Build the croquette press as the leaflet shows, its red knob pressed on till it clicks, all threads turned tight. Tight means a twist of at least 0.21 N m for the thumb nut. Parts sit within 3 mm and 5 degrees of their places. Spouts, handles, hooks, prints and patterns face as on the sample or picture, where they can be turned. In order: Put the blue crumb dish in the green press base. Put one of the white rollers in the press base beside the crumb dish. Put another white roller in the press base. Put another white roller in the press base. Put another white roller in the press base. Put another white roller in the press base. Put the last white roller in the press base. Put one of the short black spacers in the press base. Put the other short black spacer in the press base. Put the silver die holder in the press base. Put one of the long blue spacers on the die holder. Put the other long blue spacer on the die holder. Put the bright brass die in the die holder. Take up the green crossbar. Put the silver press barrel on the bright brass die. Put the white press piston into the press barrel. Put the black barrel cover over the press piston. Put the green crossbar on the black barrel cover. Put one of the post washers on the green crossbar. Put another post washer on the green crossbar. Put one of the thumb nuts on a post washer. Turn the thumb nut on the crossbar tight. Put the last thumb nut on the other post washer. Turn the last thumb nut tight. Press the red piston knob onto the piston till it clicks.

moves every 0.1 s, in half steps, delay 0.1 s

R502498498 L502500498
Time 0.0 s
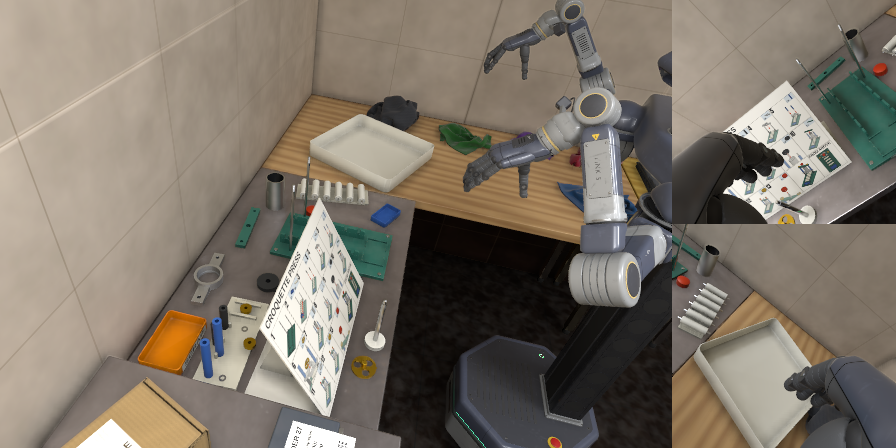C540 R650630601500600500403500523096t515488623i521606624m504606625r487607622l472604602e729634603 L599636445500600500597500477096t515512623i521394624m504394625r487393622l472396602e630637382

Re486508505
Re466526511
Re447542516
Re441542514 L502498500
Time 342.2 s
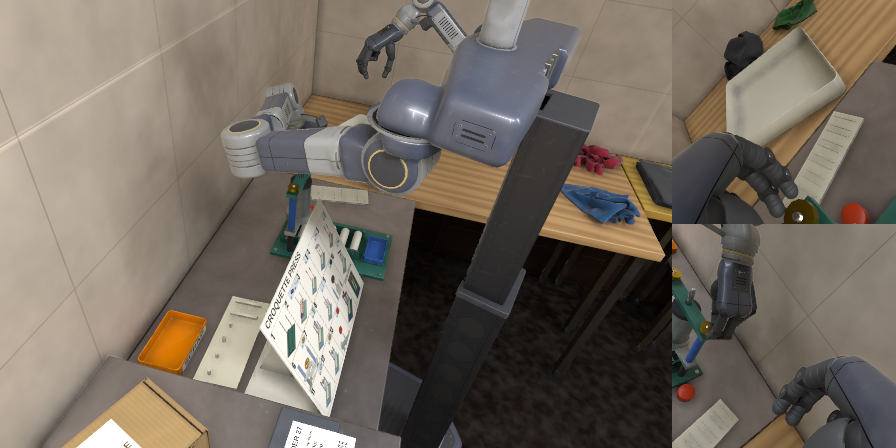C540 R544632577500600500403500477042t515518625i524576625m507575625r490541566l478539559e624623554 L499679532500600501447501415016t510465621i524430625m506438623r490457556l478458551e472620435

Lt508516503m500492501r500502504l500501501
Lt508517504i500499500m500492502l501502505
Lt508518504r500502507l500501504
Lt502507502i500501500m500497501r500500504l500501502
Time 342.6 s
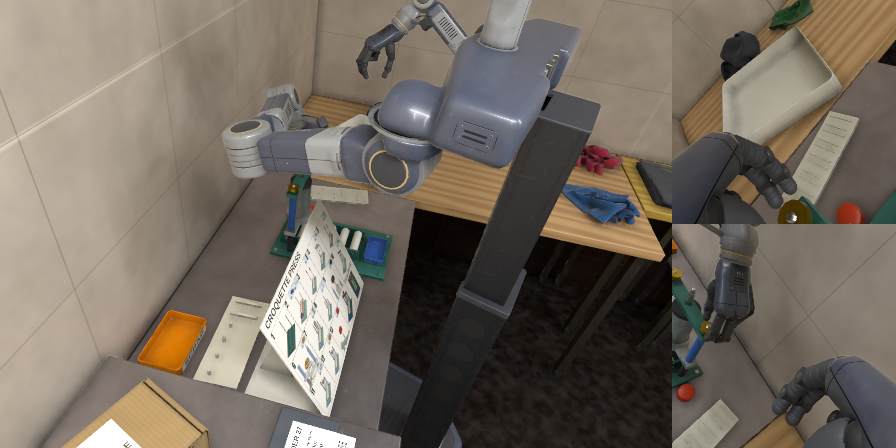C540 R544633578500600500403500477042t515518625i524576625m507575625r490541566l478539559e623623555 L500681532500600500447500415039t518482625i524427626m506429625r490459561l479460555e472620435

Lt498498500r500500503l500500502
Lt497495499r500500502
Lt497495499r500501503
Lr500500502l500500502
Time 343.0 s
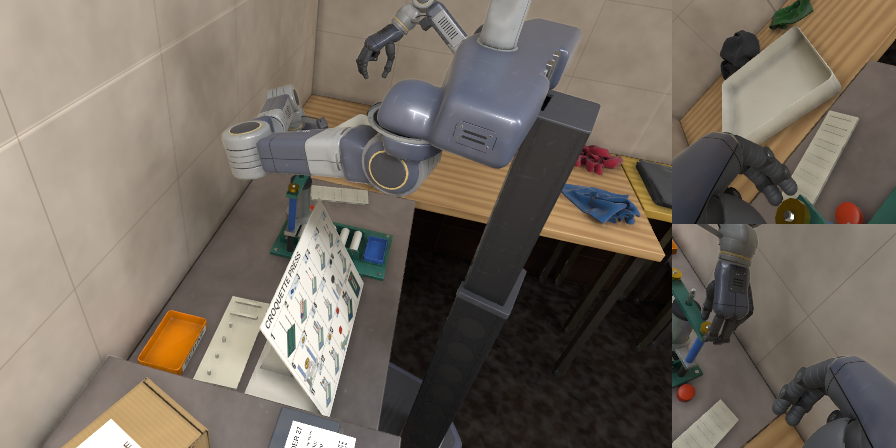C540 R544632577500600500403500477042t515518625i524576625m507575625r490541566l478539559e623623555 L500681532500600500447500415037t516480625i523428626m506428625r490460565l478460557e472620435

Lr500500501
R497496495t500495500i500504501m500505501 L500496497t500501500i500499500m500498500
R481484482500502500500t500493500i500506501m500508501 L500474497l501500501
R463478466500506500500i500505500m500506500 L498448493e490470499
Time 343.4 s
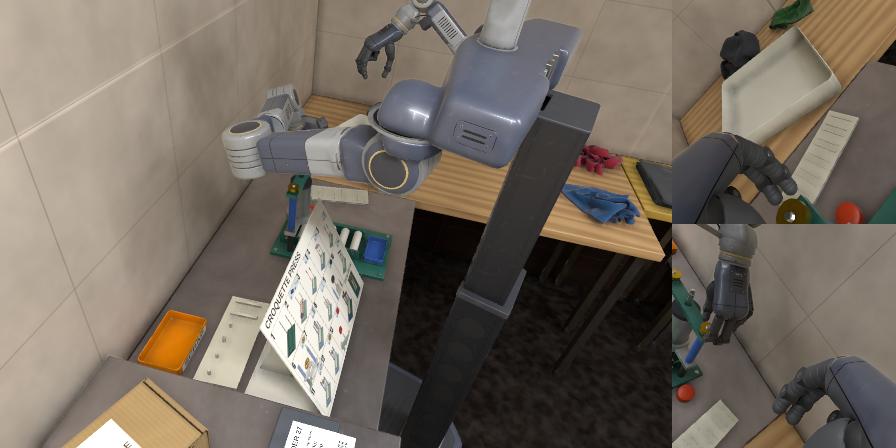C540 R542631576500600500403500478050t515514625i524580626m507580626r490541566l478539559e622623555 L500678532501600500447500415038t515480624i524427626m506427625r490459566l478460559e472619435

R451504453500510500500 L491436474500494500500e478460479
R443540447500512500500 L482436453500488500500l500501501
R449566449502512501500 L470446430500482500500
R459580458502512501500e494550479 L461458412500478500500e468472410
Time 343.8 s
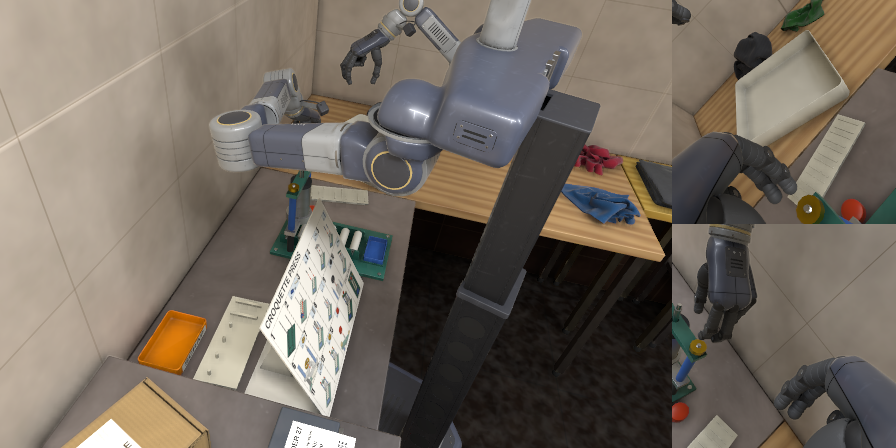C540 R530639567501600500401501486056t515512625i524582625m507582625r490541566l478539559e618628555 L495665523500600500454500411038t515480624i524427626m506426625r490460566l479461560e466612425

R468590463500512500500e499552473 L458472404500476500500e474476400
R473592467500512500500e499556467 L457482401500476500500e484484398
R476594469502512501500e497558463 L457492401498474499500e494490395
R478594471502512501500e497556461 L457500401498474499500e502494395
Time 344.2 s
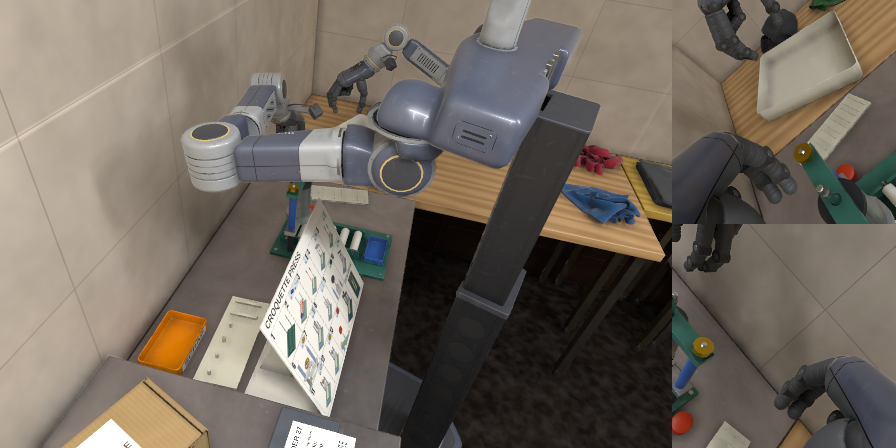C540 R524659560501600500400501495056t515512625i524582625m507582625r490541566l478539559e618640548 L486661502500600501472501404038t515480624i524427626m506426625r490460566l479461560e462607401

R476594472500512500500e495552459 L457506401497476500500e511498394
R476594472500512500500e489550457 L459510400499476502500e519500396
R475594471502512501500e489550454 L459512400500476500500e529502397
R474594472502514501500e486546454 L460512401498476499500e538502399
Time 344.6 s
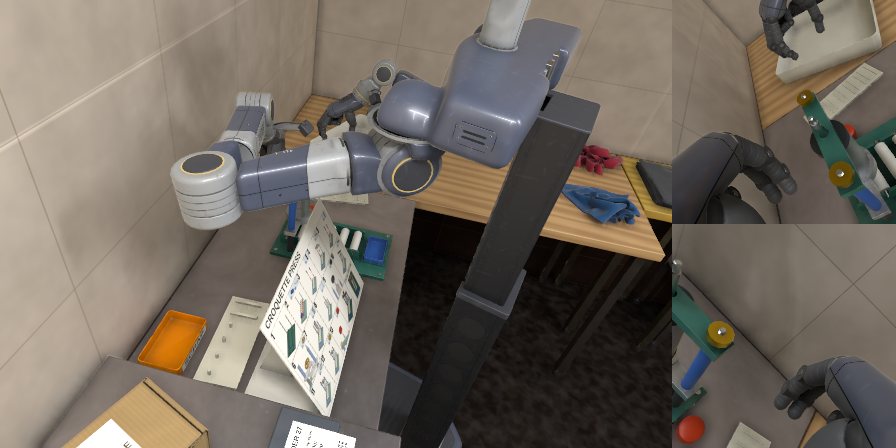C540 R517683553500600500400500505056t515512625i524582625m507582625r490541566l478539559e617651538 L475663477500600500493500400038t515480624i524427626m506426625r490460566l479461560e466607376

R474594472500514500500 L462514400498474499500e546502405
R474594472500512500500 L460516401500474500500e555504407
R472594474502512501500 L462518402499476502500e559502414
R471594476502512501500 L464520407497476500500
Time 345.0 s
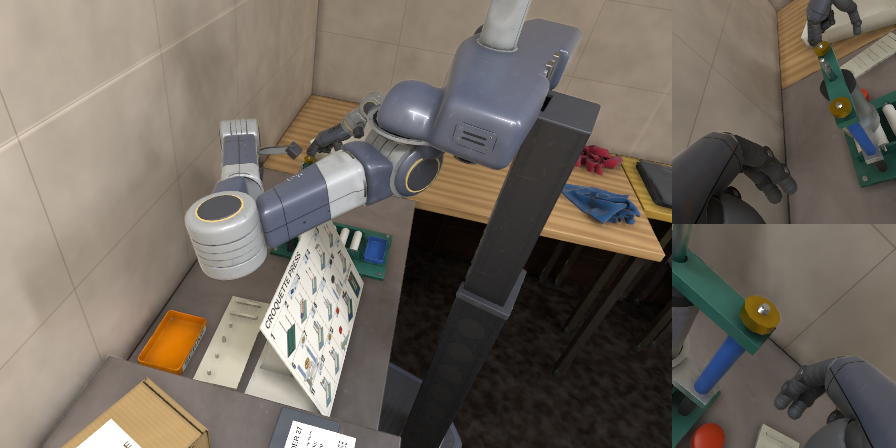C540 R512702548500600500401500514056t515512625i524582625m507582625r490541566l478539559e613660528 L467667458500600500511500401038t515480624i524427626m506426625r490460566l479461560e478608355

R475594477500512500500 L469526422498480499500
R480594480500512500500 L480530444500486500500
R486584488502508501500 L489520470499492502500
R494566495502506501500
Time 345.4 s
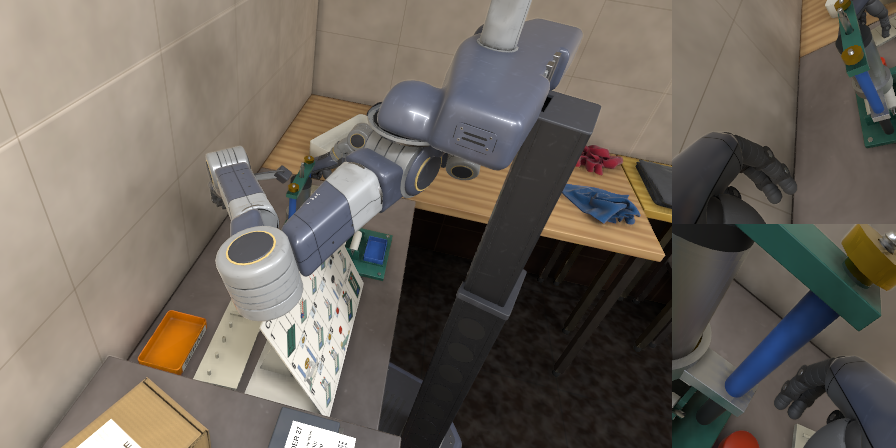C540 R507722544500600500402500522056t515511625i524582625m507582625r490541566l478539559e607666519 L462672445500600500522500402038t515480624i524427626m506426625r490460566l479461560e488611346

R500536497
hold
R504498501500500500500
hold
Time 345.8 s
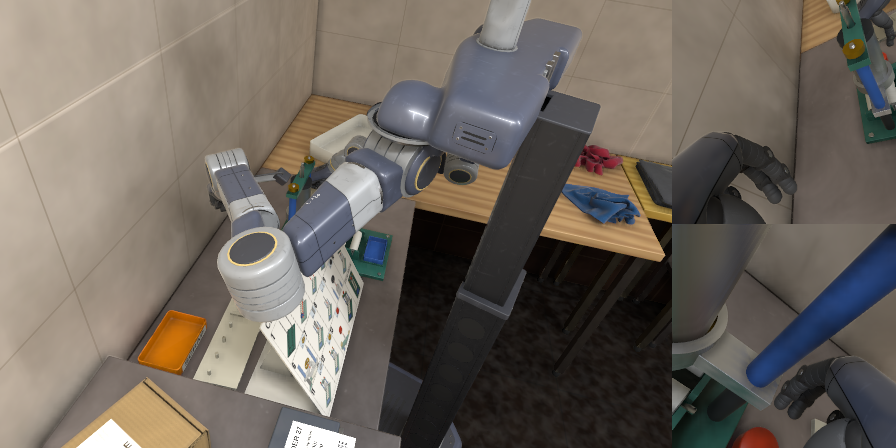C540 R506727544500600500403500523056t515511625i524582625m507582625r490541566l478539559e606667518 L462672445500600499522499403038t515480624i524427626m506426625r490460566l479461560e488611346

hold
hold
R502498501 L503500503
L505500504
R502498501
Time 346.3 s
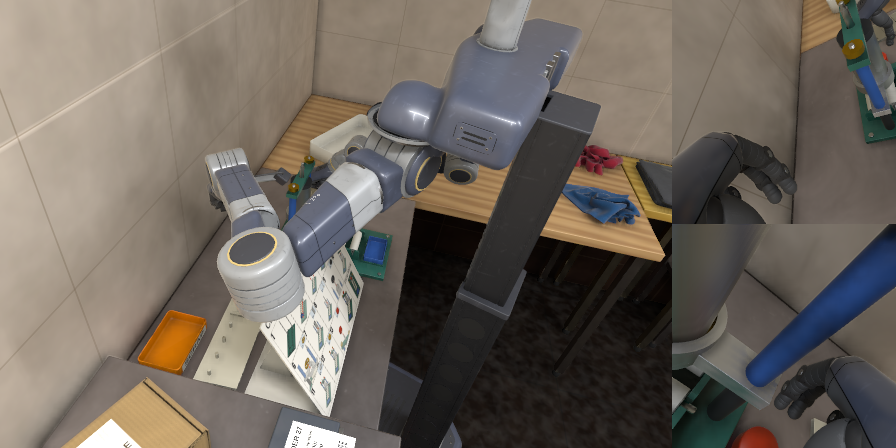C540 R506727544500600500403500523056t515511625i524582625m507582625r490541566l478539559e606667518 L462672446500600499522499402038t515480624i524427626m506426625r490460566l479461560e488611346

hold
hold
R503518500
R503536500
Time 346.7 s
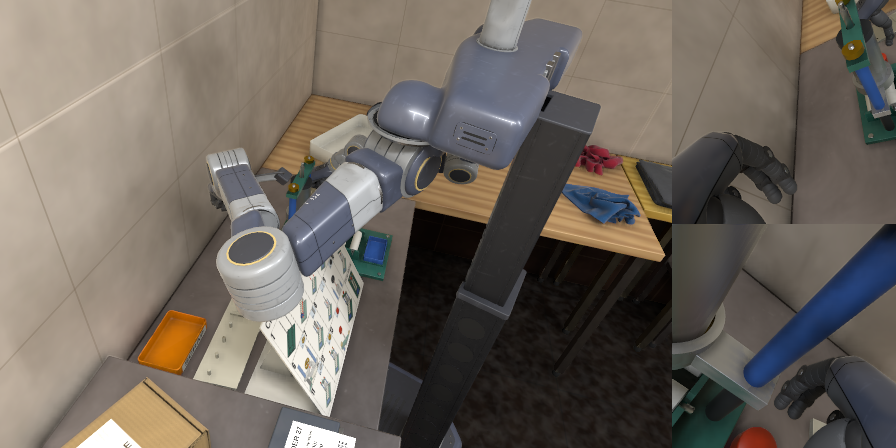C540 R506730544500600500403500523056t515511625i524582625m507582625r490541566l478539559e606667518 L462672446500600499522499402038t515480624i524427626m506426625r490460566l479461560e488611346

R503540500
R502534501
R503526500
R503518500
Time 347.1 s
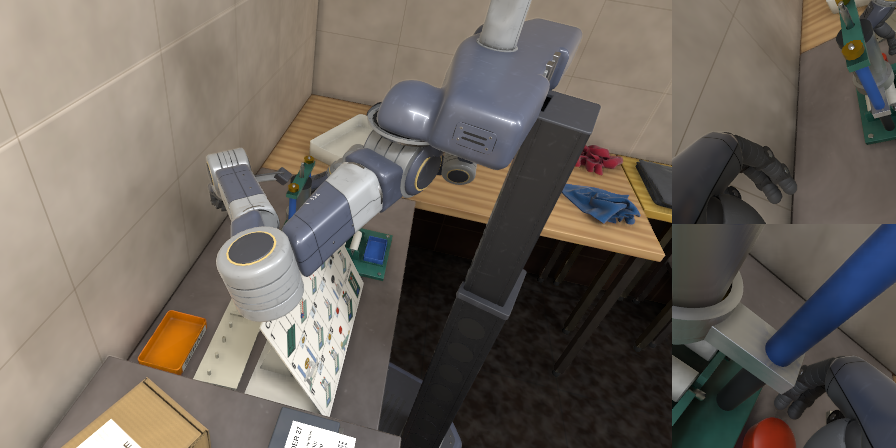C540 R506736544500600500403500523056t515511625i524582625m507582625r490541566l478539559e605667518 L462672446500600499522499402038t515480624i524427626m506426625r490460566l479461560e488611346

R501508498
hold
hold
Rt500506500i500496500m500496500
Ri500495500m500495500
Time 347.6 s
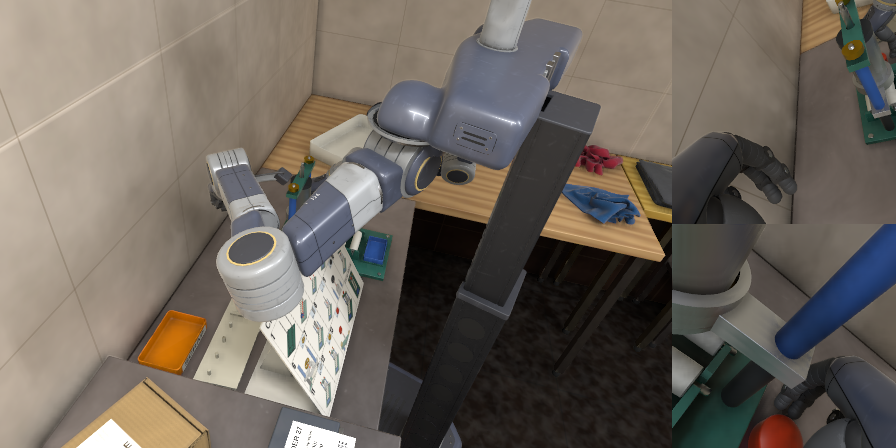C540 R506737544500600500403500523051t515514625i524580625m507580625r490541566l478539559e604667518 L462672446500600499522499402038t515480624i524427626m506426625r490460566l479461560e488611346

R503500500t500506500i500495500m500495500
Rt500504500i500495500m500495500
Rt500504500i500495500m500495500
Rt500504500i500495500m500495500
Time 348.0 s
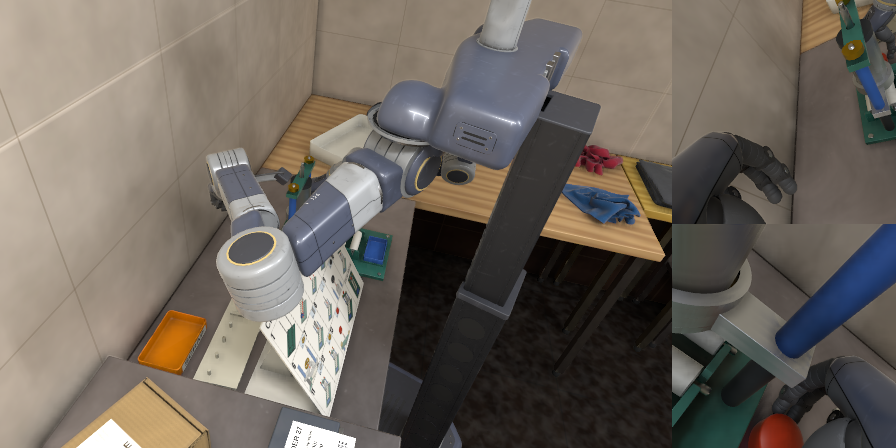C540 R506737544500600500403500523041t515519625i524574625m507575625r490541566l478539559e604667518 L462672446500600499522499402038t515480624i524427626m506426625r490460566l479461560e488611346

Rt500499500i500495500m499500500
Rt500504499i500499500m500498499
Rt501513497i499496499m500494498r500500498l501500499
Rt501518497i499494499m500493498r500500497l501500497
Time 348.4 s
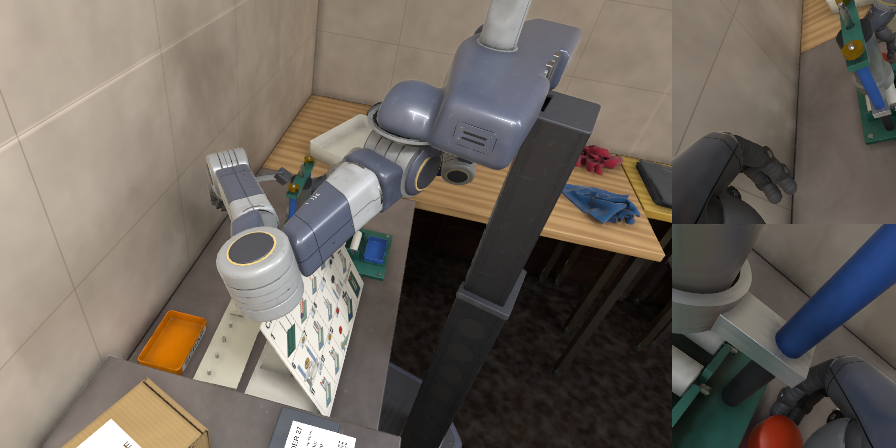C540 R506737544500600500403500523038t515520624i524573625m507574625r490541565l479539559e604667518 L462672446500600499522499402038t515480624i524427626m506426625r490460566l479461560e488611346

R503496500t501515497
R503488500t501515497i499492498m499492498r500500497l501500497
R503478500r500500497
R501474498r500500497l500500498e505496507
